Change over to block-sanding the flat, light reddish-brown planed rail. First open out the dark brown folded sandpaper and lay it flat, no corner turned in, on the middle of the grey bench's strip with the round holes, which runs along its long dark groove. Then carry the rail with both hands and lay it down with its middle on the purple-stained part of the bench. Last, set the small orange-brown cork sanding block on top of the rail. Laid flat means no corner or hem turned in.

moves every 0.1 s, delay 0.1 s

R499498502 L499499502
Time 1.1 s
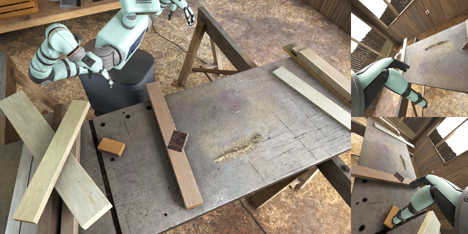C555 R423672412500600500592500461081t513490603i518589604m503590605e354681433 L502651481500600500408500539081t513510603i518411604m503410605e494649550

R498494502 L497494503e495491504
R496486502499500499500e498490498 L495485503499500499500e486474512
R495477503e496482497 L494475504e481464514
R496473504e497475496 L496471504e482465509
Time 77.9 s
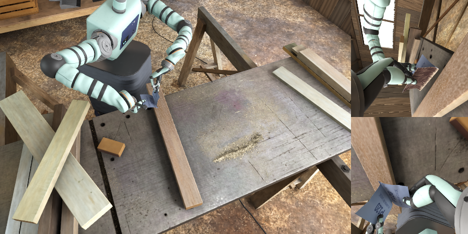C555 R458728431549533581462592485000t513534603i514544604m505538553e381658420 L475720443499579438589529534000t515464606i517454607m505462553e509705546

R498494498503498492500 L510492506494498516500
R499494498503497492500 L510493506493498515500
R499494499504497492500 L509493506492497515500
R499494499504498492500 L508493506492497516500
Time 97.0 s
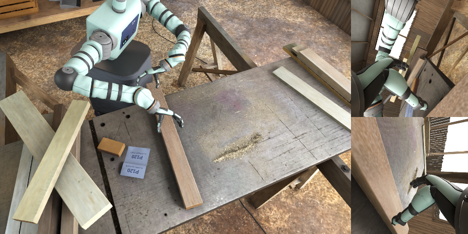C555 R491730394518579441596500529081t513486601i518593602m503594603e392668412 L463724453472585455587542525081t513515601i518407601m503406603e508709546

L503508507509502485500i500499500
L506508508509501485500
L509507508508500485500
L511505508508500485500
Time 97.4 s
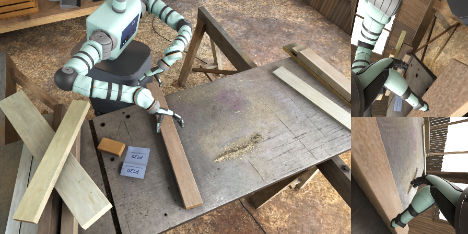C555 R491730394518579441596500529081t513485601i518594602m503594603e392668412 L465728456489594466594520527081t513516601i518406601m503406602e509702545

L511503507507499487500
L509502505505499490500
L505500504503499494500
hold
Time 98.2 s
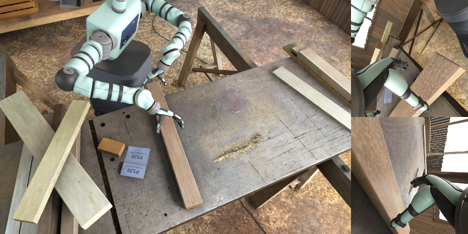C555 R491736394518579441596500529081t513485601i518594602m503594603e394670412 L471735459507597476596500529081t513516601i518406601m503406602e509697543

R499528501 L500528501
R499521501 L499521502
R499513502 L499513502
R499505502 L499506502
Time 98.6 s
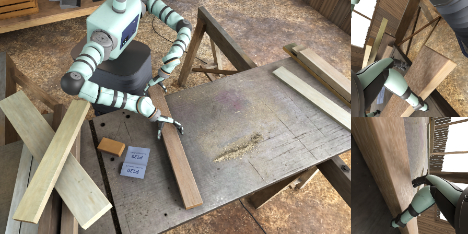C555 R491746394518579441596500529081t513485601i518594602m503594603e397673410 L471746459507597476596500529081t513516601i518406601m503406602e508703544

hold
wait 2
Rt500506503i500493503m500494502 Lt500493503i500505503m500505503
Rt500511503i500487503m500488502 Lt500488504i500511504m500510503
Rt500512503i500487503m500488502 Lt500487503i500513503m500511502
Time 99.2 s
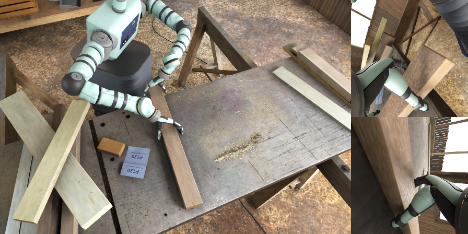C555 R491747394518579441596500530081t513486601i518593602m503593603e397673410 L471746459507597476596500529081t513515601i518406602m503407603e508704544

Rt500510502i500491501m500490501 Lt500490502i500511502m500511501
Rt500504500i500501500m500489500 Lt500495500i500509500m500512500
Rt500502500i500502500m500488500 L499498501t500510497i500511500m500512500
Rt500501500i500491501m500498500 Lt500504499i500503501m500499500
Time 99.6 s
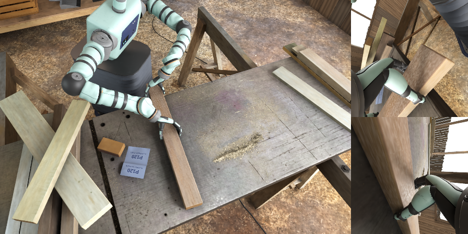C555 R491747394518579441596500529071t513497604i518581605m504580605e397673410 L471746459507597476596500529070t513503604i518421605m503420605e508704544

Rt500512502i500481501m500496500 Lt500489502i500508501m500501500
Rt501524501i499476500m500492500 Lt500474502i499515500m500505499
Ri499481500m500491500 Lt501474501i499518499m500507499
Rt501531501i499475497m500486498 Lt501473501i499525496m500514498
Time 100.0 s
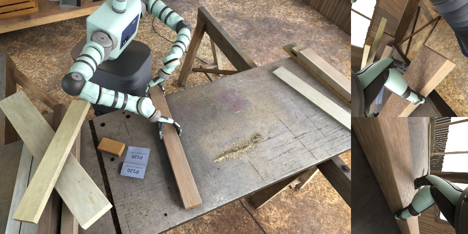C555 R491747394518579441596500529068t513497604i518578606m503578605e397673410 L471746459507597476596500529068t513504604i518424606m503422605e508704544

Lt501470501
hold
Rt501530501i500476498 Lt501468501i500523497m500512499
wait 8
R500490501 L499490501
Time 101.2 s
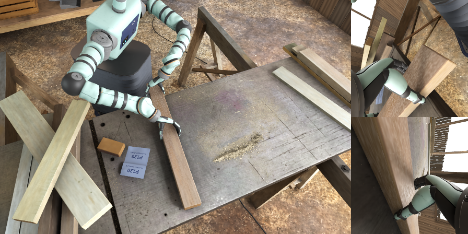C555 R491747394518579441596500529068t512497605i518577605m503577605e397673410 L471746459507597476596500529067t512504605i518425605m503424605e508704544

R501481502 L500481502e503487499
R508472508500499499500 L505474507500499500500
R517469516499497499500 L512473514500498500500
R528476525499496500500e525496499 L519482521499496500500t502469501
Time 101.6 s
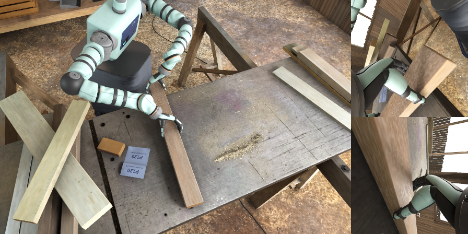C555 R495738397519579442595500532065t515497605i519576605m503573605e397671411 L474737461508597476595500531067t512504605i519425605m503424605e512697547

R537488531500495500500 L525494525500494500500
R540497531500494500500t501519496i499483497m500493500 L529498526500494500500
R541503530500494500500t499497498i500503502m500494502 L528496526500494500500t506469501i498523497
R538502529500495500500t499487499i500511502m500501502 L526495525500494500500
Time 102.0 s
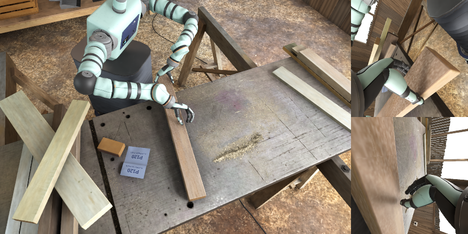C555 R510736408523579443592500538017t514528605i517552603m504562604e409671410 L484737470509597476593501537067t507504604i520426605m504423606e517698556

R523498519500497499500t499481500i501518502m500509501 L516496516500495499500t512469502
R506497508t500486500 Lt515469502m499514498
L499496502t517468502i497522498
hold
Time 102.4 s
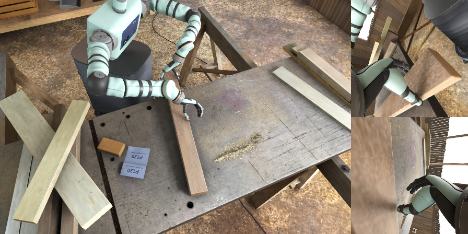C555 R519736415526579444591500542046t513511605i518569606m503569605e420674411 L490736475510597476592500540067t505505604i520427605m505423606e521698564

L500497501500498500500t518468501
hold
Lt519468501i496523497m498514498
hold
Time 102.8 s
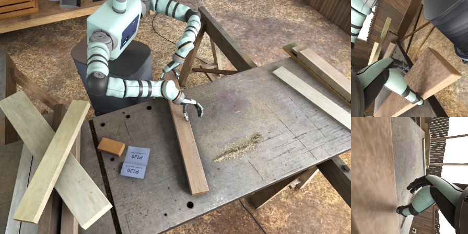C555 R519736414526579444591500542049t513508605i518570606m503570605e420674411 L490736475510597477592500539067t508504604i520426606m505423606e521698564

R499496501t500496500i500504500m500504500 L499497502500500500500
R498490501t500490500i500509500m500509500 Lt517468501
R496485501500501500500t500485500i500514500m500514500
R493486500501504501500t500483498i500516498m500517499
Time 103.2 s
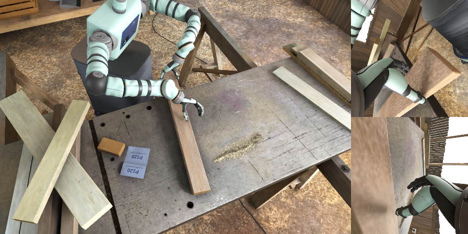C555 R518734414526579444591500542061t513502605i518576606m503576605e419673411 L490736476509597477593500537068t513505605i519426606m504423605e521698563

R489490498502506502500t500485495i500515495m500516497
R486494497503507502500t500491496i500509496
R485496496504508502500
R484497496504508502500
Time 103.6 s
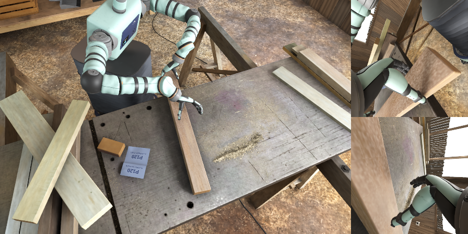C555 R512731412517582446595501531081t513486601i518593602m503594603e415670411 L490736476509597477593500537068t514505605i519426606m504424605e521698563

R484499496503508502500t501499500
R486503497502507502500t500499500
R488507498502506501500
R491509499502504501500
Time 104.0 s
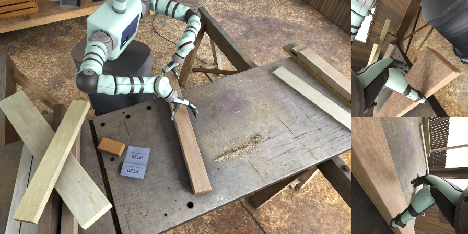C555 R506733411510585448598502521081t513485601i518594601m503595603e411670411 L490736476509597477593500537068t514505605i519426606m504424605e521698563

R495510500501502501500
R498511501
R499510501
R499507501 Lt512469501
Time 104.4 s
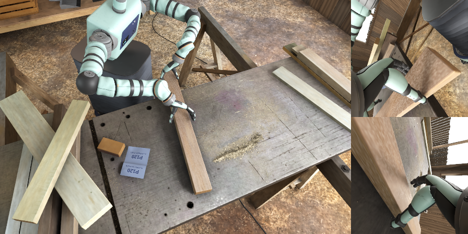C555 R505739410508586449598502519081t513485601i518594601m503595603e412672410 L490736476509597477593500537068t514505605i519426606m504424605e521698563

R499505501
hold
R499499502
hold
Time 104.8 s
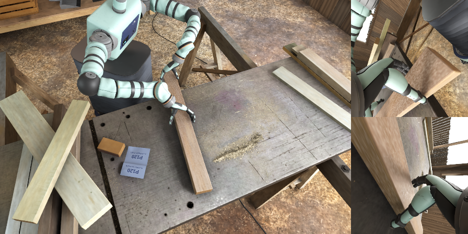C555 R504741410508585449598502519081t513485601i518594601m503595603e412673410 L490736476509597477593500537068t514505605i519426606m504424605e521698563

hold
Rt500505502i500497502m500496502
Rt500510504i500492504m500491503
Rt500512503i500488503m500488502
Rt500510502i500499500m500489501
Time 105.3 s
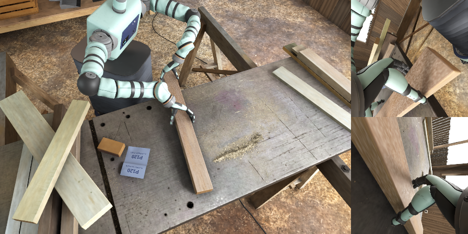C555 R505740410508585449598502519081t513492604i518590604m503588605e412673410 L490736476509597477593500537068t514505605i519426606m504424605e521698563

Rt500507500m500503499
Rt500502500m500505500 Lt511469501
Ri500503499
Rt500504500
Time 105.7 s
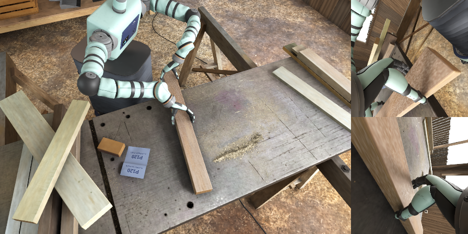C555 R504741410508585449598502519081t513498604i518591603m503591605e412673410 L490736476509597477593500537068t514505605i519426606m504424605e521698563

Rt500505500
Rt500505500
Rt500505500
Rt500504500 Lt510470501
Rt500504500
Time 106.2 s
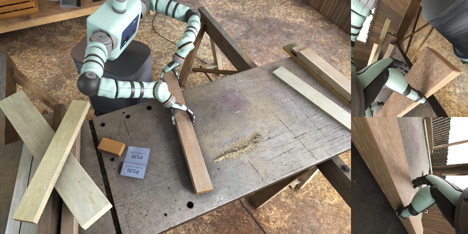C555 R504741410508585449598502519074t513506604i518592602m503591605e412673410 L490736476509597477593500537068t514505605i519426606m504424605e521698563

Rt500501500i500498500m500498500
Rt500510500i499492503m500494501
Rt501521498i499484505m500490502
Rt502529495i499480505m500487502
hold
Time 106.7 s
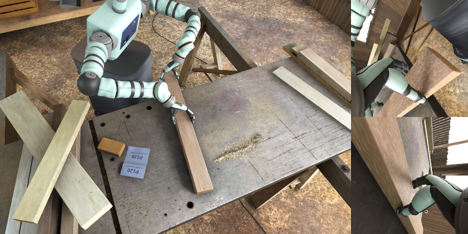C555 R505740410508585449598502519069t513508605i518590604m503589605e412673410 L490736476510597477593500537068t514505605i518426606m504424605e521698563

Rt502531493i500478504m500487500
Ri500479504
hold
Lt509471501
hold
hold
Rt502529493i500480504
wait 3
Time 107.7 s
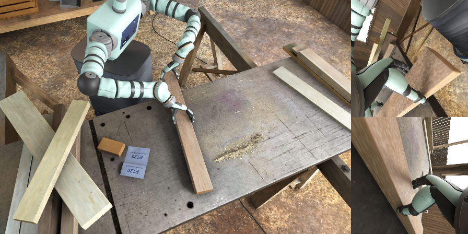C555 R505740410508586449598502519068t513508604i518589604m503588605e412673410 L490737476510597477593500537068t514505605i518426606m504424605e521698563

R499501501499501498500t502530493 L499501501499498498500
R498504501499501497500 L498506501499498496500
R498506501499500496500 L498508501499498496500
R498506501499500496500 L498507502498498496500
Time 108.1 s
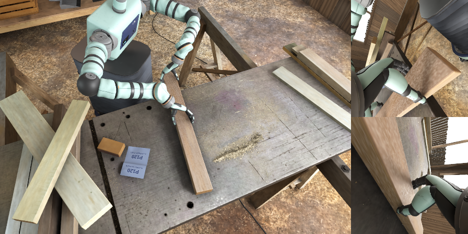C555 R504743410512585448598498519068t513508604i518588604m503588605e411674410 L490740476514596476593496537068t514506605i518426606m504424605e521699563

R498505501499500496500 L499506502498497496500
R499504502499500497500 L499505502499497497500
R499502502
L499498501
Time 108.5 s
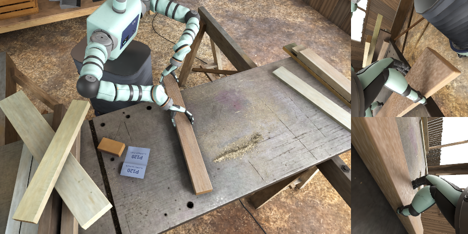C555 R504745410515584447598494519068t512508604i518588604m503588605e411676409 L489744476518595474592493537068t514505605i518426606m503424605e520701564

hold
L500496501t508471502m500512499
Rt502524497i500486504m500491501 L500497501t506478502i498517498m500509499
Rt501508500i500495502m500497501 Lt502493502i499506500m500503500
Rt500499500i500500499m500501500 Lt500501500i500499500m500499500
Ri500501499m500501500 Li500499500m500499500
Rt500499499i500503498m500502499 Lt501501500i500498500m500498500
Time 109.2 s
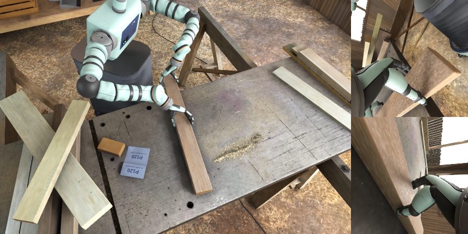C555 R504745410515584447598494519072t512506604i517590604m503589605e411676409 L489743476518595475592493538071t513507604i518425605m504423606e520701564

Rt500499500i501502499m500503499 L500499501t501502499i500498500m500498500
Rt501495500i501508496m500506497 Lt500505498i500493500m499493500
Rt501486499i501513491m500510494 Lt499511495i499483497m499483498
Rt501479496i501518486m500511493 Lt499511495i499484496m500485497
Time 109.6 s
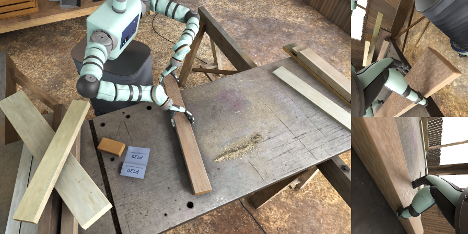C555 R504745410515584447598494519076t512503604i517591603m503592604e411676409 L489743476518595475592493539076t514509604i519421606m504419606e520701564

Rt500485496i501512490m500507495 Lt499506497i499490496m500491497
Ri500503497m500502499 Lt499500499i500498498
Ri500497503m500498502 Lt500497501
Ri500494505m500496503
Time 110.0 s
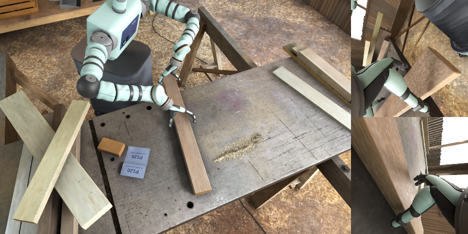C555 R504745410515584447598494519081t512485601i518607592m503601598e411676409 L489743476518595475592493539081t513518600i517409603m503405603e521701564

Rt502500500i500495504m500495503 Lt500499501i500497498
Ri500495504m500495503 Li500497498
Ri500495503 Li500497498
Ri500495503 Li500497498
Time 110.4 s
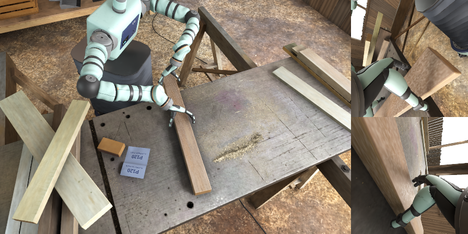C555 R504745410515584447598494519081t514484600i518600598m503596602e411676409 L489743476518595475592493539081t513515601i518409604m503405603e521701564

Ri500495503
Rt499500500
hold
Rt499500500
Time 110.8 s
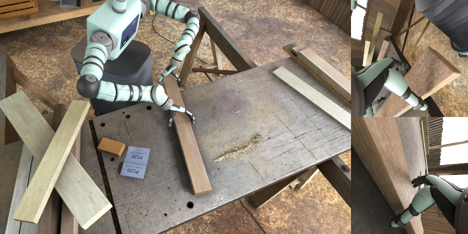C555 R504745410515584447598494519081t514485601i518594601m503595603e411676409 L489743476518595475592493539081t513515601i517410604m503405603e521701564

hold
R500497501 L500497501
R500492501 L500489501
R500487500 L500480499
R500481495499500500500 L503475488497502500500
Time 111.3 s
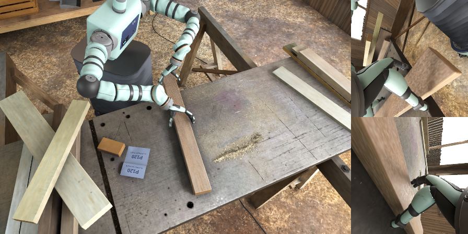C555 R504744410515584447598494519081t513485601i518594601m503595603e411676409 L490742475518595475592493539081t513515601i517410604m503405603e521700564

R502475490498499500500 L508473475495505500500
R505473482497499501500 L511475465494506500500
R507472476496499502500 L513479460492507500500
R508473473496498502500e505489503 L514481459491507500500
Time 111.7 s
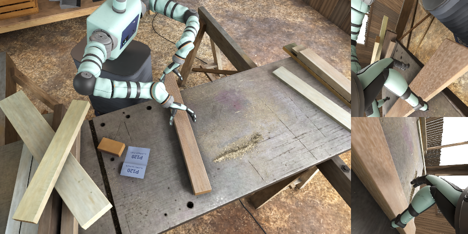C555 R505735405515582445598495520081t513485601i518594601m503595603e408672410 L493731465516593468594495534081t513515601i517410604m503405603e517696556

R508475472496498501500e506492502 L513482461492506500500
R507479476496499501500 L510484468493505500500
R505485483497499501500 L506488477495503500500
R502491492 L503494489497501499500
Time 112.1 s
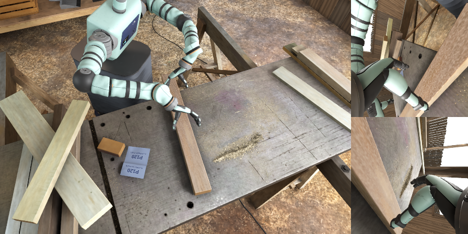C555 R509725393514580441597499522081t513485601i518594601m503595603e409669411 L498724447511590457597500524081t513515601i517409604m503405603e507693541

R500495498499500500500 L501497498
hold
L499498502499500500500i500497498
hold
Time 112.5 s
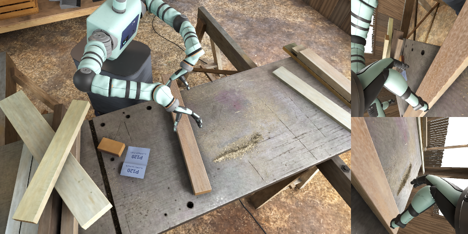C555 R510723390514579440597500523081t513485601i518594601m503595603e410668411 L500722444511588455597500523081t513515601i517409603m503405603e504691537

R499499502 L499499502
R500507502e504515497 L500506502e498515496
R501517501500500501500e503532494 L500516502500500501500e500534494
R501525500e503540493 L501524501501500501500e503544493
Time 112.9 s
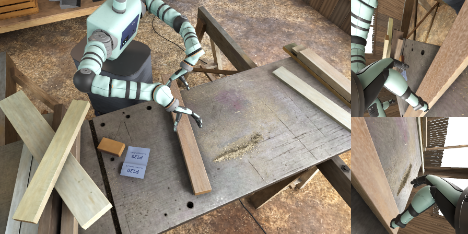C555 R510725390514579440597500523081t513485601i518594601m503595603e410675410 L499725444510588454597500523081t513515601i517409604m503405603e504699537

R501526500e501541493 L501525500e505545494
R500521501500500500500e500538494 L499521501e507541495
R498513502e499534495 L498515503e509535496
R497505502499500499500e499530496 L497507503499500499500e510529495
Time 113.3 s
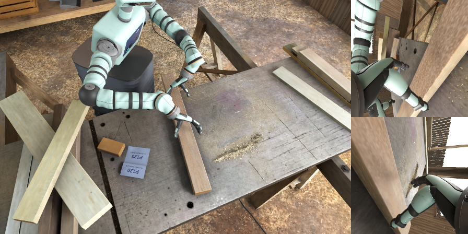C555 R511738390513579441597501523081t513485601i518594601m503595603e409691407 L500737444510589455597501523081t513515601i517409604m503405603e508718535

R497497502e499520497 L497499502499500499500e506516495
R498494502e501509499 L498495502e500504497
R499495501500500499500
R499499502
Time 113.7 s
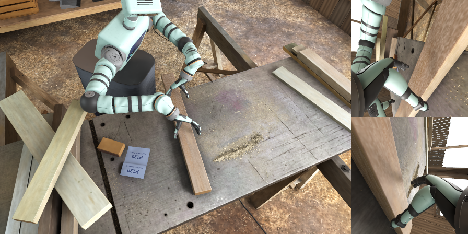C555 R510738390514579440597501523081t513485601i518594601m503595603e408695406 L500737444511588454597500523081t513515601i517409604m503405603e510722534

L500501502
hold
R500499501e503500500
Re503495501
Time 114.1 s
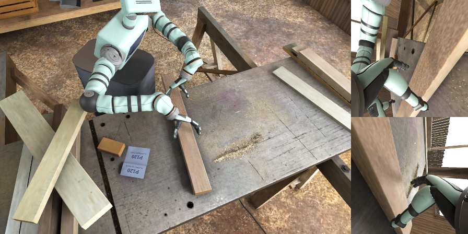C555 R510738390514579440597500523081t513485601i518594601m503595603e408695406 L499737444511588454597500523081t513515601i517409603m503405603e510722534

Re505491502
Re505490502
hold
Re504495501
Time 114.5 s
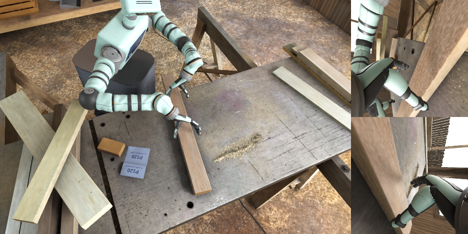C555 R510738390514579440597500523081t513485601i518594601m503595603e408691407 L500737444511588454597500523081t513515601i517409603m503405603e510722534

Re506492502
hold
hold
hold
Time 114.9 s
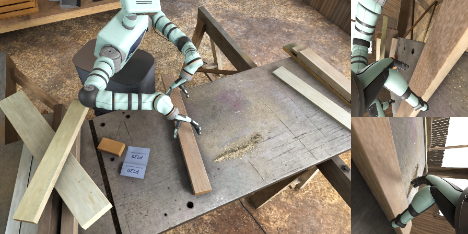C555 R510738390514579440597500523081t513485601i518594601m503595603e409688408 L499737444511588454597500523081t513515601i517409603m503405603e510722534

R498506500 L498506501
R497513499500501500500 L497513500500501499500
R498514500 L498514500
R498511501 L499511501
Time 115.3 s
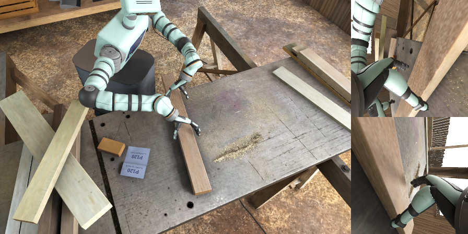C555 R509741390514579440597500523081t513485601i518594601m503595603e409689408 L499741444511588454597500522081t513515601i517409603m503405603e509724534

R499508501 L499508502
R499506501 L499506502
R500503501 L500503502
R500500502 L500500502
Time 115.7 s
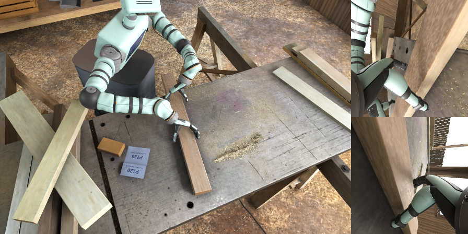C555 R509746389514579440597500522081t513485601i518594601m503595603e409690407 L499745444511588454597499522081t513515601i517408603m503405603e509727535

Li501498498
Li501497497
Rt500503502i500497502m500497502 Lt500497502i501502501m500503502
Rt500508504i500492504m500492503 Lt500491504m500509503
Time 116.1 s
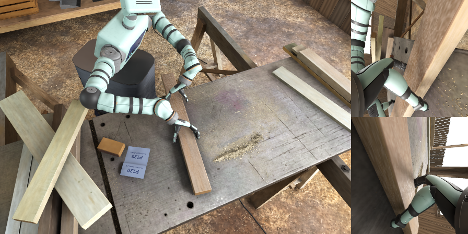C555 R509746390514579440597500522081t513485601i518594602m503594603e410690407 L499746444511588454597499522081t513515601i518407602m503405603e509727535

Rt500512503i500487503m500488502 Lt500486503i500501500m500512502
Rt500513502i500498501m500488501 Lt500487502m500512501
Rm500488500 Lm500511501
Rt500502500m501500500 Lt500492500m500500501
